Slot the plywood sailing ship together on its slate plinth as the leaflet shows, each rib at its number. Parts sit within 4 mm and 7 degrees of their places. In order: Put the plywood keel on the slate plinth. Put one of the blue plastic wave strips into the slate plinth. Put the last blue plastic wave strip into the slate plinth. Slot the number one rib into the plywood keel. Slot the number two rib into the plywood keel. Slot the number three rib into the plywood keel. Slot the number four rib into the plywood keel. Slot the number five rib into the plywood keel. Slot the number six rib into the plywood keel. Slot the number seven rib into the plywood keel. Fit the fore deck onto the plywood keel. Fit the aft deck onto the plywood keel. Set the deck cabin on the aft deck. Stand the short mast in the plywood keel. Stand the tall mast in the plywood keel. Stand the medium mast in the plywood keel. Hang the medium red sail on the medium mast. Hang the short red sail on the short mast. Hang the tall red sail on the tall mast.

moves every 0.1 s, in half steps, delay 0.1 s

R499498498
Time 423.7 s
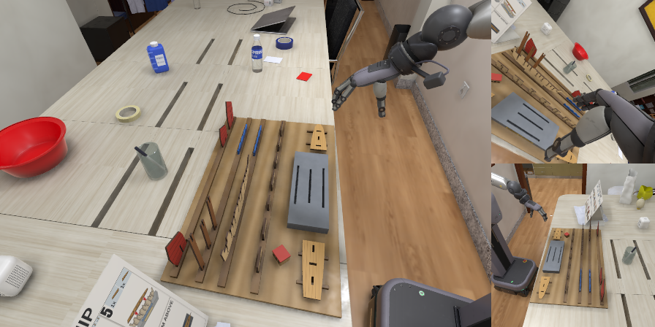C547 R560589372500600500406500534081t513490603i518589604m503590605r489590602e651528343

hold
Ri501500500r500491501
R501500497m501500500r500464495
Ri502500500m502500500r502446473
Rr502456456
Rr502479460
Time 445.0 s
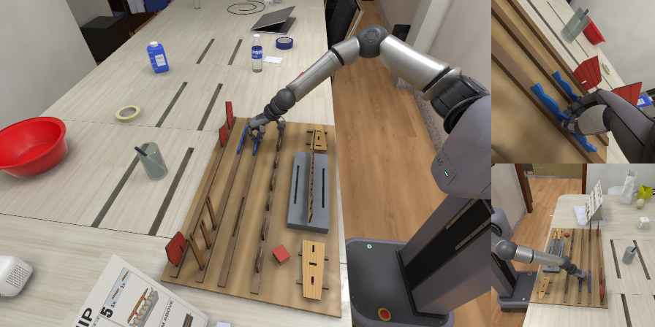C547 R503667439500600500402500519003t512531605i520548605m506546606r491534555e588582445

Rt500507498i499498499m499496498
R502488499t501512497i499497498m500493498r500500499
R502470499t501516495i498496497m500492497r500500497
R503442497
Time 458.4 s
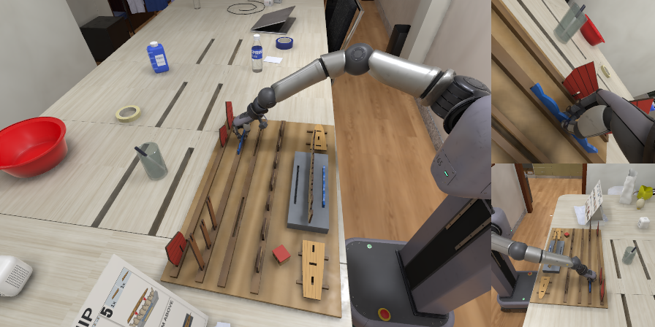C547 R488667442500600500402500518001t513531604i520544606m505544605r491534551e579591438

hold
hold
R503476497r500501498
R503454497e511482511
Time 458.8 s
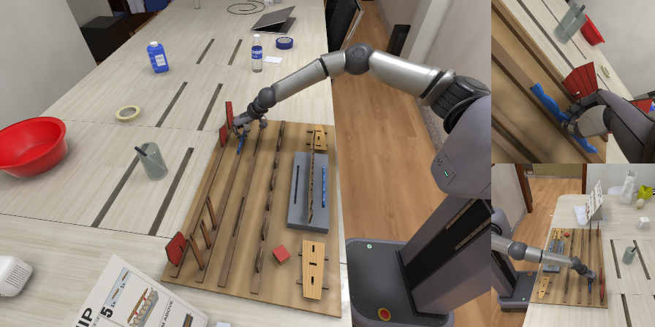C547 R488667442500600500402500518001t513531604i520544605m505545605r491535549e579591438

R506422493
R511402485
R522400469503500501500
R538416450
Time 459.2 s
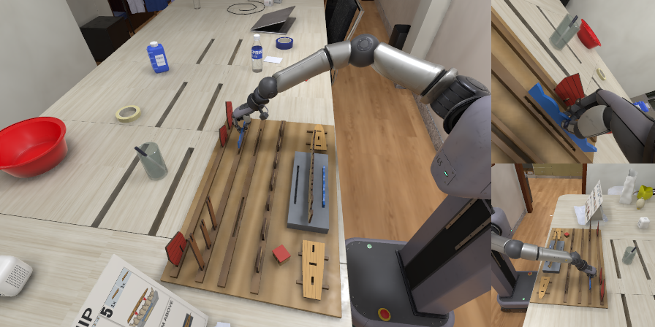C547 R489655441500600500402500518001t512531604i520544605m505545605r491535547e582586440

R558446422504500500500e537416495
R577474399504500500500e535414485
R593496379505500502500e530418474
R601508369e523426467
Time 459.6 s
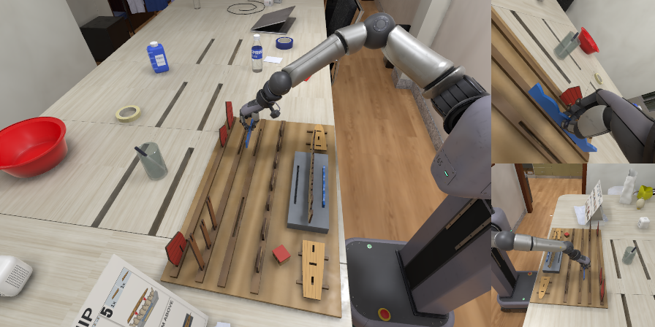C547 R498646428499600503402498518000t512531604i520544605m505545605r491535547e587572439

R605514363503500501500e516442465
R605516361503500501500e507456465
R605518361503500503500
R604516364503500503500
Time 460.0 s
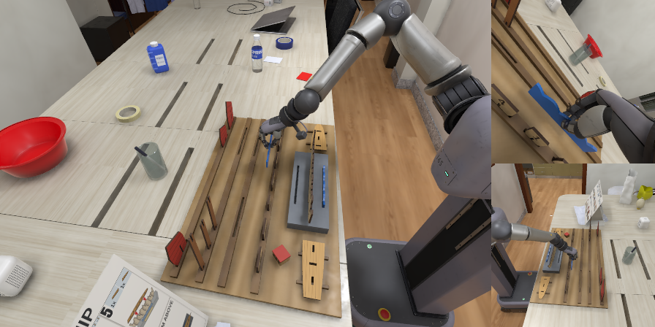C547 R515649407498600505402497518000t512531604i520544605m505545605r491535547e590562434

R595518374
R581522393503500501500
R560530421
R539534447
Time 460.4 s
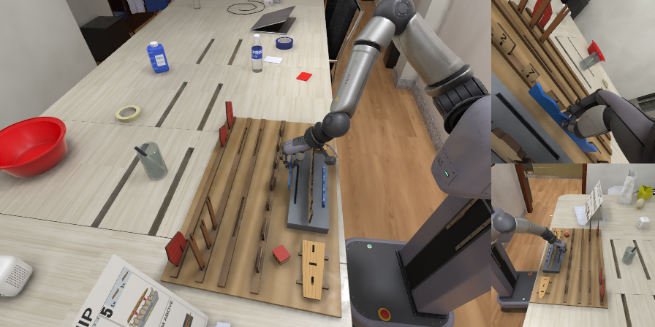C547 R529652387496600507402495518000t512531604i520544605m505545605r491535547e588558426

R521526472
R510514487
hold
hold
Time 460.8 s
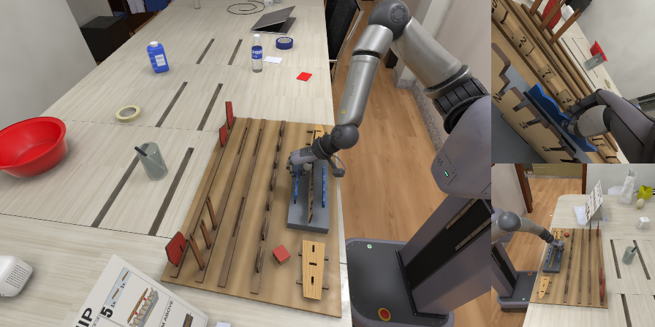C547 R533656382496600507402495518000t512531604i520544605m505545605r491535547e584560422

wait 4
R500500500
hold
hold
hold
R501500497
R501504497500502500500
R501508497500504500500
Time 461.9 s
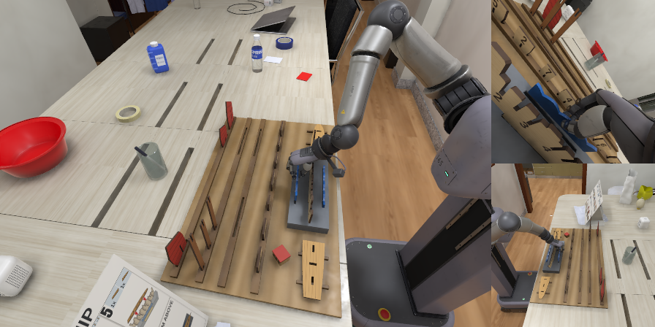C547 R533656383497600507402495518000t512531604i520544605m505545605r491535547e584560422

R501512497499506498500
R502514499
R502514499
R502514499
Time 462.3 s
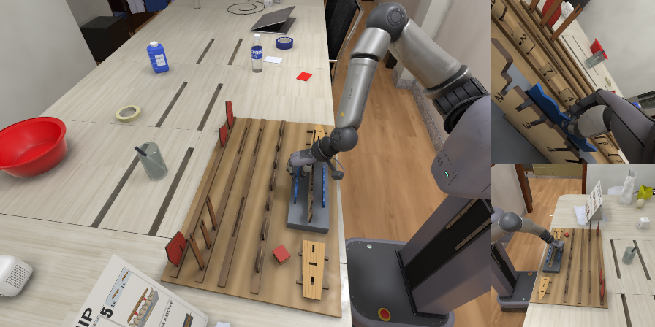C547 R533658382497600507402496520000t512531604i520544605m505545605r491535547e582561421

R500510494
R499506492
R499504492496500502500
R501504497494500500500
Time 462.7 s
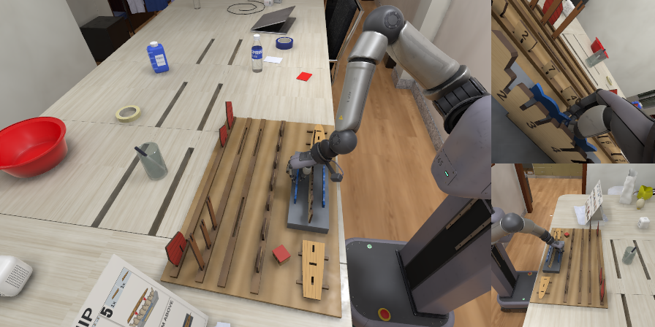C547 R533660382498600507402496521000t512531604i520544605m505545605r491535547e581563421

R503506501490500502500
R503508501490500502500
R500510500496500502500
R502510499
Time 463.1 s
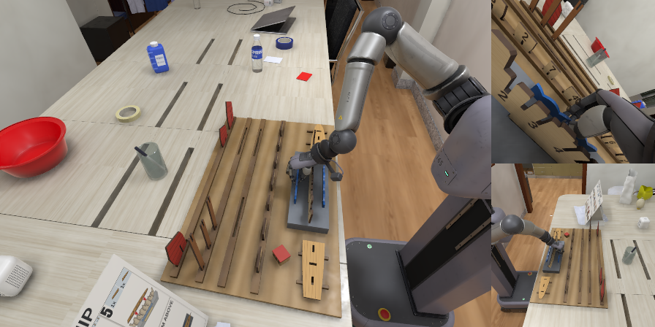C547 R533661382497600502402496521000t512531604i520544605m505545605r491535547e581564423

R501510497
R501510497502500499500
hold
hold
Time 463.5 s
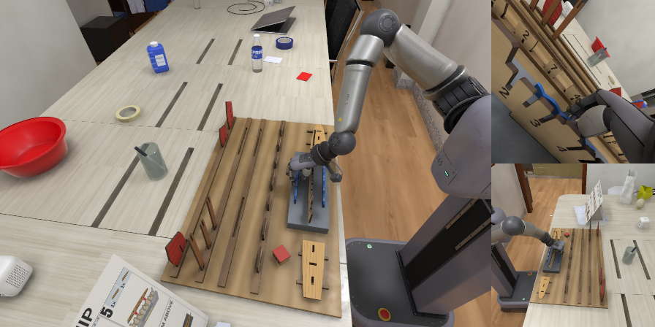C547 R533663382497600502402496521000t512531604i520544605m505545605r491535547e580565423

R501498497
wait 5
R500500500t501510497r500501499
Rt501505499i499497499m500498499
Rt500499500i500501500m500501500r500499500
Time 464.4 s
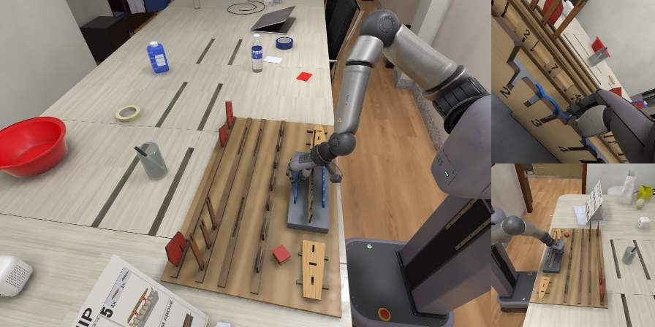C547 R533663382497600503402496521001t512531604i520544605m505545605r491536547e580565422

Rt500498500i500502500m500502500r500499501
Rt500497500i500503500m500503500
Rt500496500i500504500m500504500
Rt500496500
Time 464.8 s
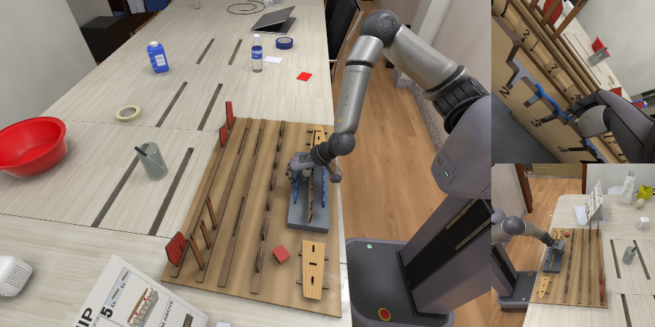C547 R533663382497600503402496521004t512530604i520546605m505547605r491535547e580565423

Rt500495500
hold
Rt500496500
R501498497
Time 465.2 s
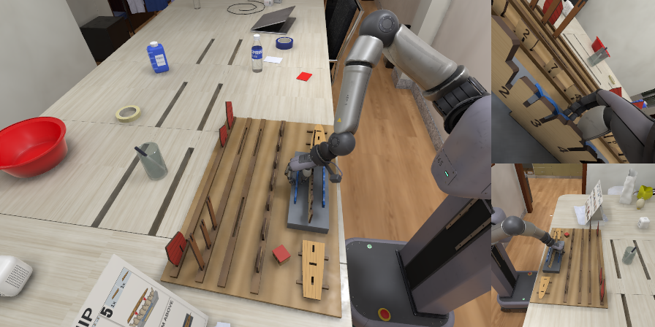C547 R533663382497600503402497521011t512526604i520549606m505550606r491535548e580565423

R501490497
R501478497
R501454497t500502501i500502500m500502500r500499502
R501432497r500499504
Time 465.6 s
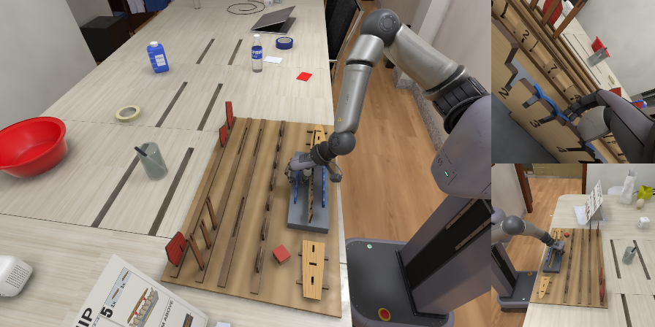C547 R533662382497600503402497521013t512524604i520549606m505550606r491535548e581564423

R501410497r500499505
R501394497t501502500r500499505
R501396497r500500504
R501408497
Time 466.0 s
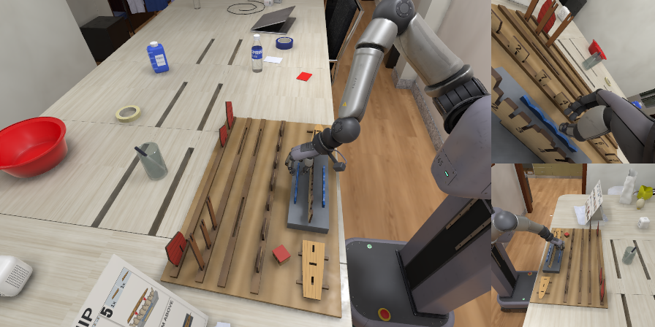C547 R533649382497600503402496521013t512526605i520551606m505552606r491534553e588556424

R501436497
R501464497
hold
hold
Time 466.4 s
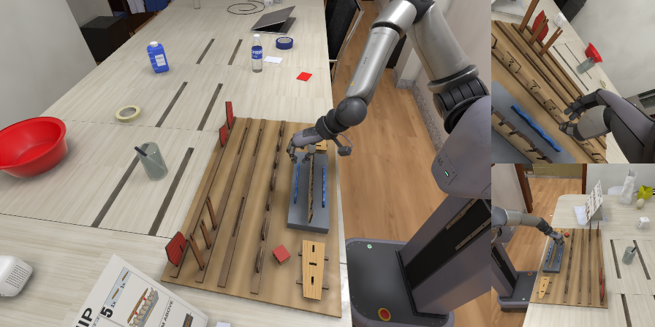C547 R533637382497600503402496521012t513527605i520551606m505552606r491534555e595550425

hold
hold
Ri500501500
Rt500495501i500507501m500497497
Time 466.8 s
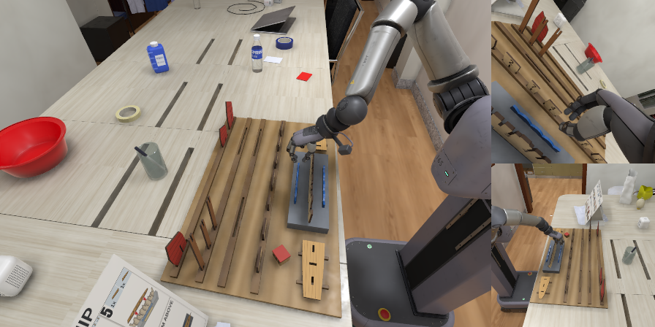C547 R533637382497600503402496521012t513527605i520551606m505552606r491534555e595550425

Rt499484502i498519502m499487486
Rt499471500i497529500m500483470
Rt500469498i495530498m501489464
Rt501477496i495520496m501498473
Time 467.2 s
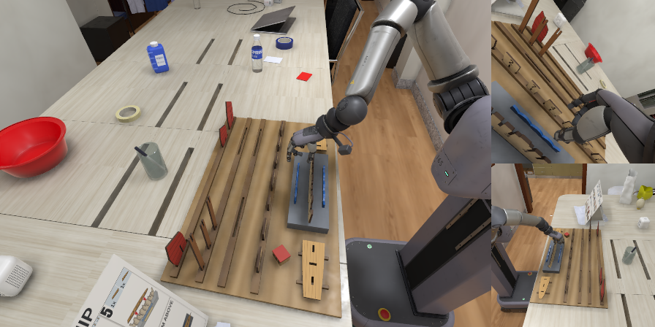C547 R533637382497600503402496521035t512507606i518574607m505536584r491534555e595550425

Rt501487497i496510497m500501486
Ri497503499m500501495
hold
Rm500500499
B500504499
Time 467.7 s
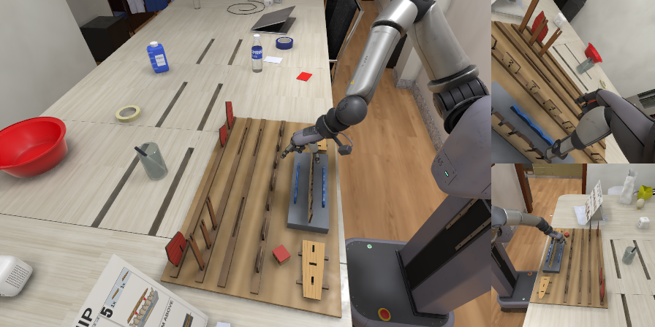C547 R533637382497600503402496521061t513489603i513589604m505537563r491534555e595550425

B500514497
B501527495
B502539492
B502549490
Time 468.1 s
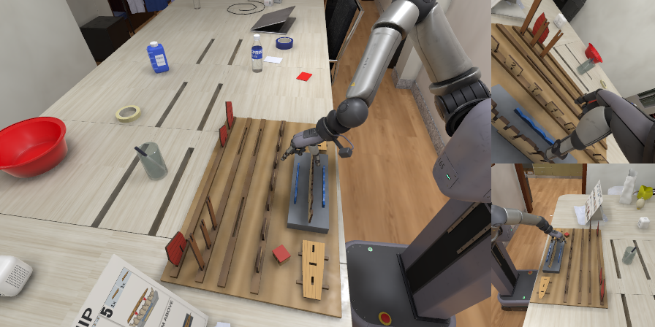C547 R533637378497600502403496522061t513489603i513589604m505537563r491534555e595550419

B502556488
B502561488
B503561487
B503559488
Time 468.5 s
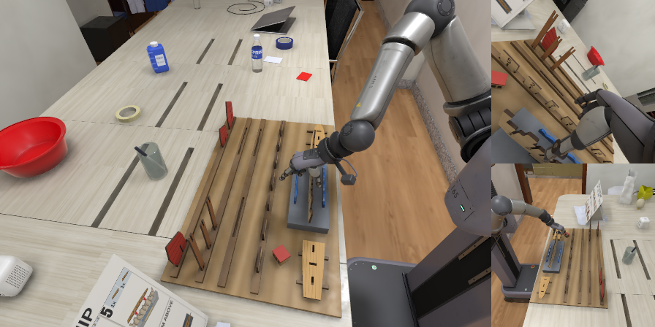C547 R530637357497600503403496525061t513489603i513589604m505537563r491534555e594550397

B502553489
B502545491
B501535492
B501523495
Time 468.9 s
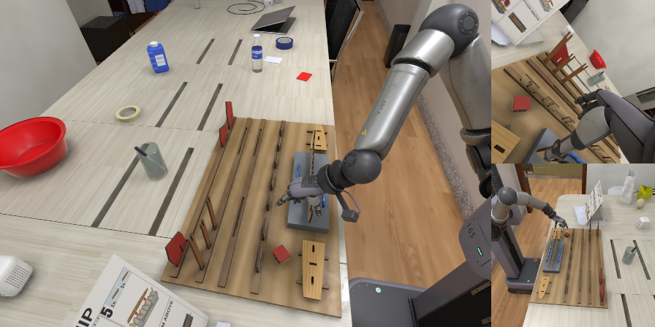C547 R526637337497600503404496529061t513489603i513589604m505537563r491534555e592550376

B500510498
hold
hold
hold
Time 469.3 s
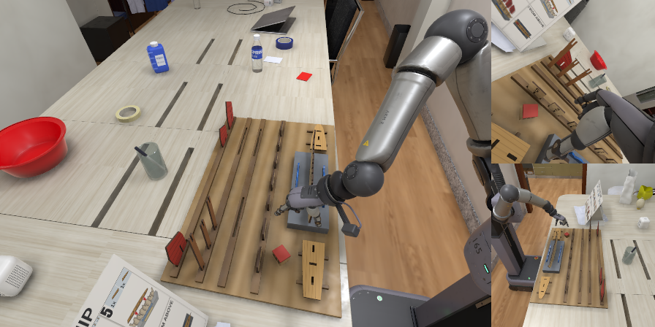C547 R525637332497600503405496529061t513489603i513589604m505537563r491534555e591550370

hold
hold
hold
hold
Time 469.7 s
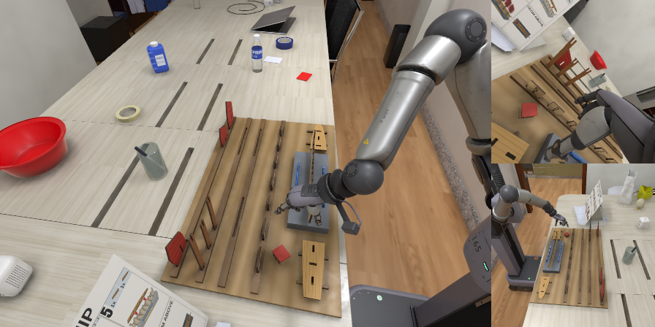C547 R525637333497600503404496529061t513489603i513589604m505537563r491534555e591550371

hold
hold
R499502518500504500500t500509502i500492502
R496506538502510499500t500510502i500491502
R496510562504524498500t500509501i500492501
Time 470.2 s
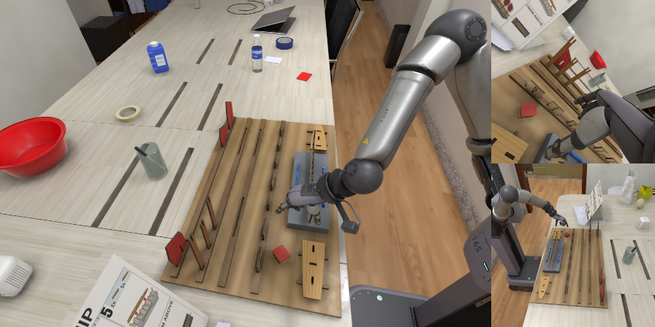C547 R525637334497600503405497530055t513493604i513585605m505537563r491534555e591550371

R494514578506536498500t500505500i500495500
R491516593507550495500t500504500i500497500
R490520600508558492500t500504500i500496500e484514502
R490520606510564492500t500504500i500496500m500500499e478518500
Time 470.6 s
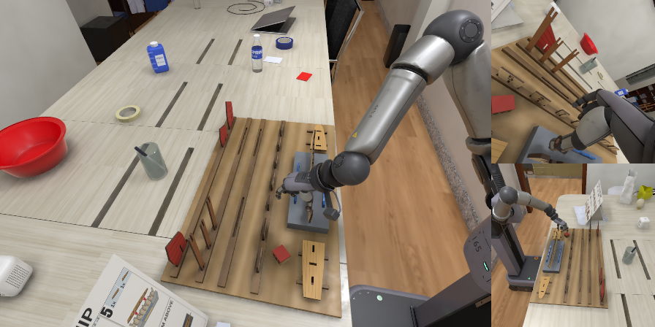C547 R524640348500600506413497550044t513501605i513578606m505537563r491534555e592551373

R489522609510566492500i500498500m501500500e474522500
R490522610509568490500t500503500i500498500m500500499e470526502
R489522609507568491500t500508500i500493500m500500498r500500499e468530502
R489522609506568489500t499500500i500501500m499500500r500500501e465536504
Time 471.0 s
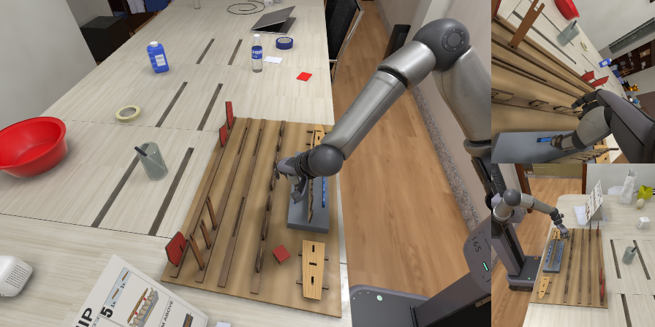C547 R522643366508599509437499578038t513505605i513574606m505537562r491534555e588555373

R492524610506568489500i500502500m500500501e464542506
R492526610504566490500t500496500
R491528608502566488500
R488528607502566488500
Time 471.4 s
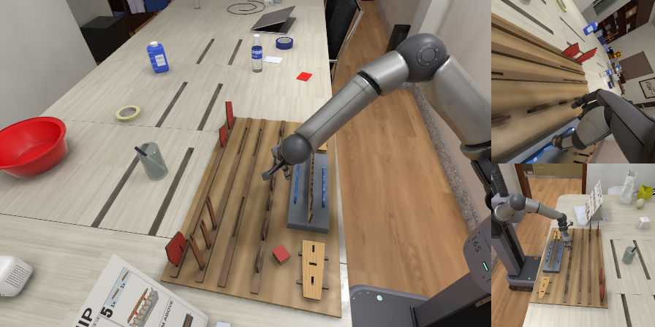C547 R521648384518598506471499596038t513504605i513575606m505537562r491534556e582561374

R489530604502564488500
R491532597501558491500
R492534586500548494500
R495536567500534496500
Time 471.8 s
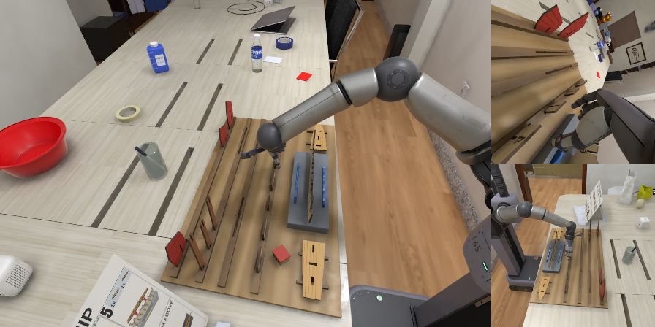C547 R519653401525597498506500600039t513504605i513575606m505537562r491534556e575572375

R498536546501520497500e482562510
R499526524502510499500e490540506
hold
hold
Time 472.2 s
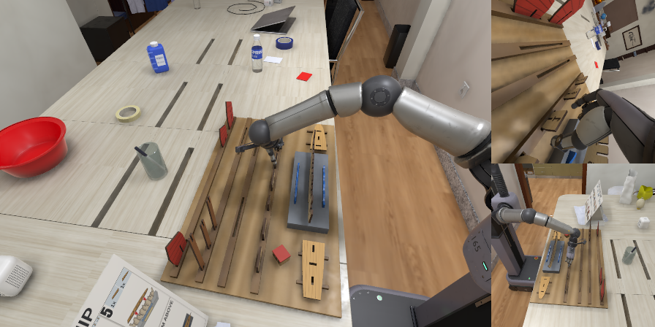C547 R518659408526596495518500598039t513504605i513575606m505537562r491534556e571583376

hold
hold
R502512499t500504500i500497500
R503522497499500503500t500511500i500489500
R503522497
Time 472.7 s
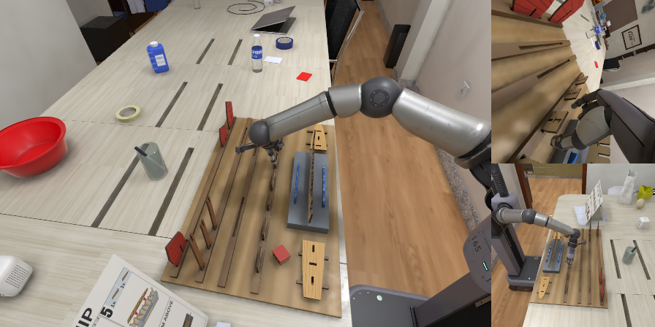C547 R518659408526596495519500598038t513504605i513574606m505537562r491534556e571584376

Rt500503500i500498500r500500499
Rt500498500i500499500
Rt500502499i500495499m500500499
Rt500507499i501489498m500500497r500500498
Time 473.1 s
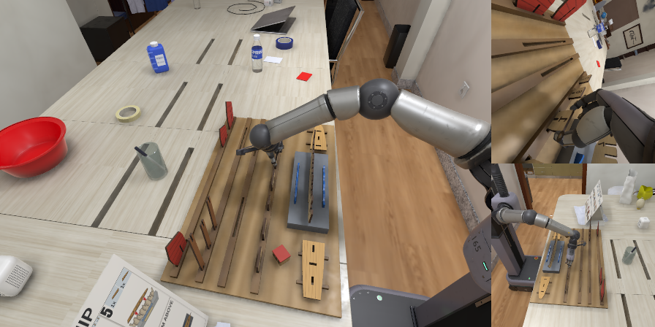C547 R518662408525597495519500598028t513511605i513567606m505537562r491534555e570585376

Rt500511499i501488498
Rm500500497r500500498
Rt501513499i501489499m500500497r500500498
Rr500500498
Rm500500497r500500498
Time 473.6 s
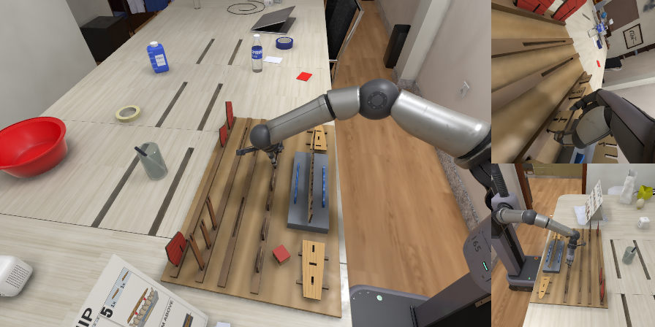C547 R518663408525597495519501598025t513512605i513564605m505537558r491534552e570585376

Ri501488498r500500498
R502494499t501510499m500500498r500500498
R502478499t500509499i501489498m500500498r500500498
R501454497i501490499m500500498r500501498
R501424493t500509499i501491499r500501498
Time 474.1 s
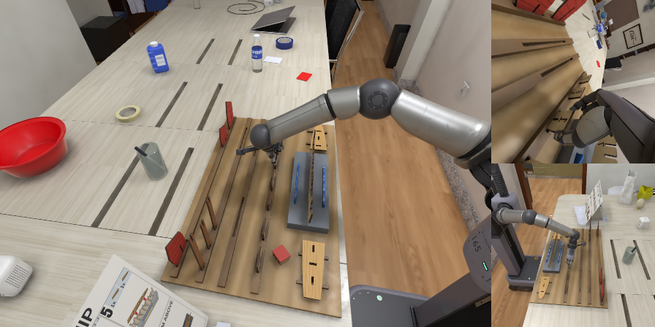C547 R518662408525597495519501598026t513512605i512564605m505537555r491534550e571585376

R505400485m500501498
R512392467r500501498e530430498
R520398444e533428495
R525420425500498500500t501508499i501492499
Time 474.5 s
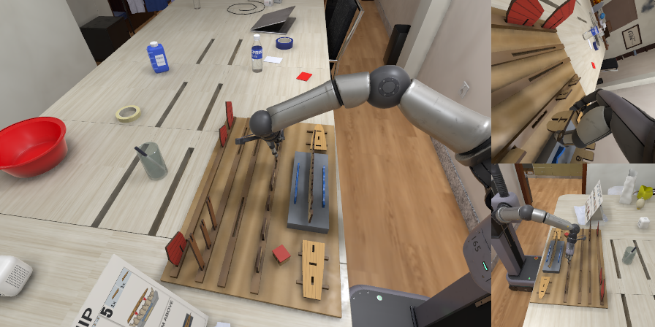C547 R519648406525597495519501598026t513512605i512564606m505538553r491535548e574576376

R527444415500494500500t501507499m500500501r500500501
R526466422500486500500
R522480432500478500500t500509499i501491499
R518486440499466498500t500511499i501489498
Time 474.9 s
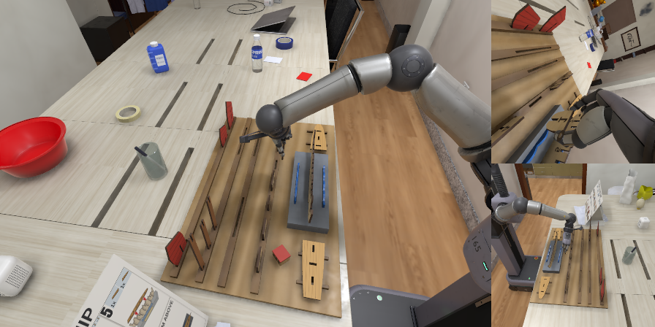C547 R523638394525597496515500599026t513512605i513564606m505538553r491536547e579565374

R518488440500454500500t500512499i501488498r500500499e530464500
R519486436500442500500t500513498i501487497e538462504
R521486431500436500500t501513498i501488498m500500499e543462504
R524486427500432500500t501512498e545462503
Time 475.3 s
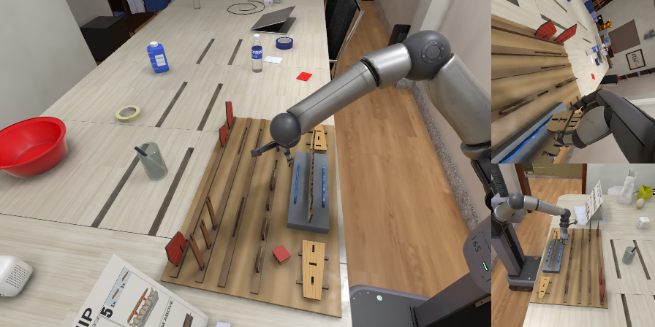C547 R526636385525597502492500600026t513512605i513564605m505538553r491536547e584559373

R523486425500430500500e545464503
R523486425500430500500e544468506
R523486425500430500500t500511499i501489498e544472506
R526486426500430500500e542476508
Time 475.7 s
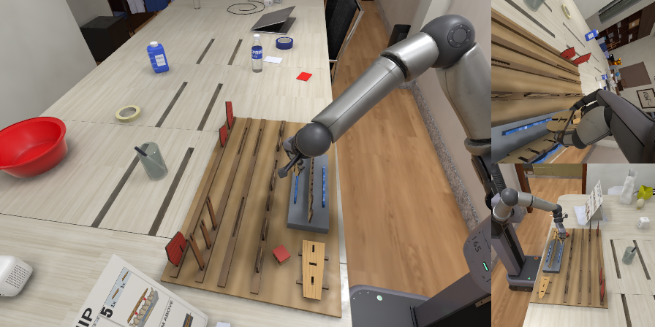C547 R529634374523597511455500589026t513512604i512564605m505538552r491536547e591553374

R526486426500430500500e541480511
R526486426500430500500e540486514
R524490427500430500500t501513498e537490515
R523496430500432500500e532496515
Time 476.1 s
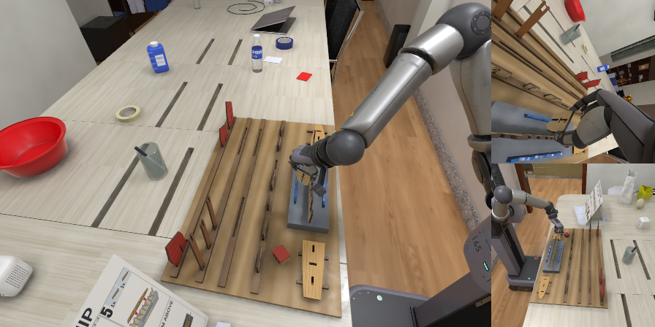C547 R533632362516597519423500564026t512512605i512563605m505538552r491536547e598549375

R521502435500438500500e524498516
R518508445500448500500t501512498i502488498e514502514
R515516457500458500500
R511526469500470500500
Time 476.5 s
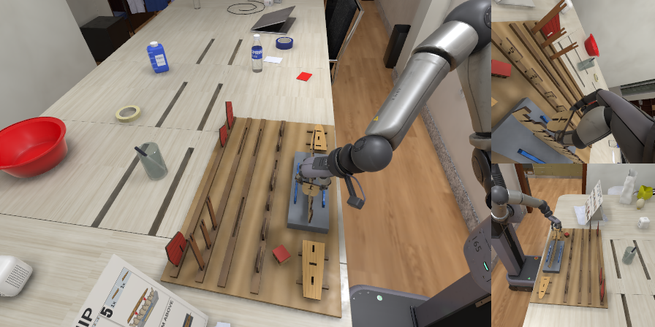C547 R536632352508597524406500533026t512512604i512564605m505538552r491536547e602548378

R507534480499480498500
R504528488
R501516493500494500500
hold
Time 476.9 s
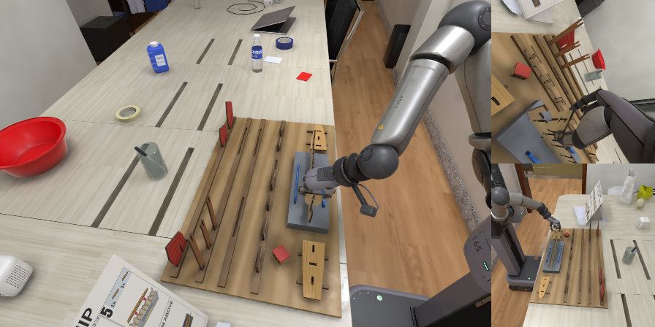C547 R538636348505597525402500520026t513512604i513564605m505538552r491536547e600550378

hold
hold
hold
R499502498
R499506498503502501500
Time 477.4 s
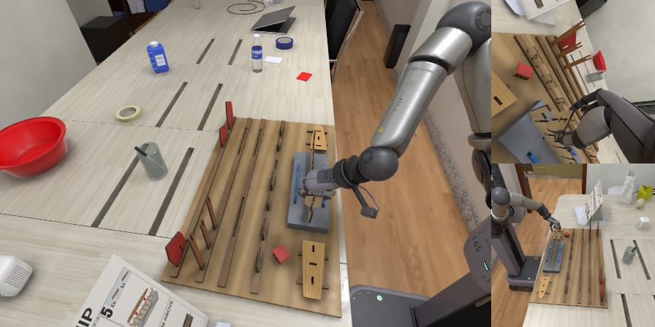C547 R538637348505597525402500518026t513512604i513564605m505538552r491536547e600550378

R499510498503504501500
R498512496t502513499i501487498
R498514496
R499514498
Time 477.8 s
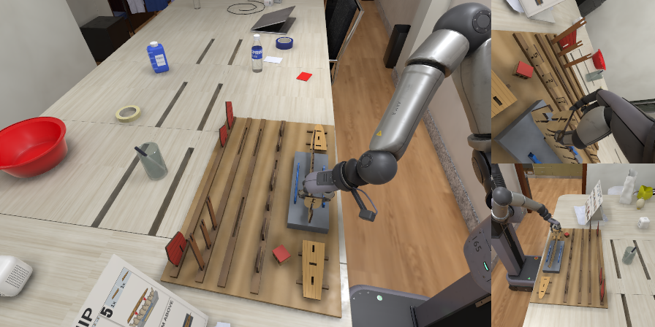C547 R537639348505596526402499520026t513512604i513564605m505538552r491536547e599550377

R502514499
R502514499t500511498i501488498
R501514497t500510498i501490498
R501514497t500509499
